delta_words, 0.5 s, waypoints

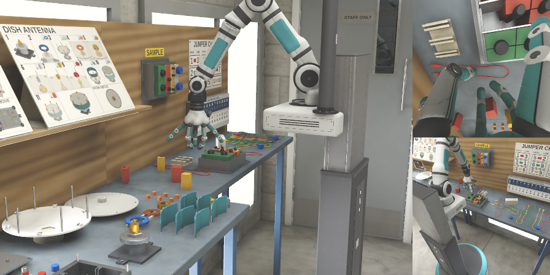R -43 432 2060, -4 100 5, 6 5 -100, 35, tips 0 -26 147, 110 -36 131, 15 21 147, -15 20 147, -111 -36 130. Base. Camera 540, 0 19 98, 100 0 0

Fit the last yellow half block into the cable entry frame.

R left 78 down 7 near 14 tipaway 6 ccw 46 tipleft 3 open 3t500499500i502499498m501502500r499501500l499499499 B500500500
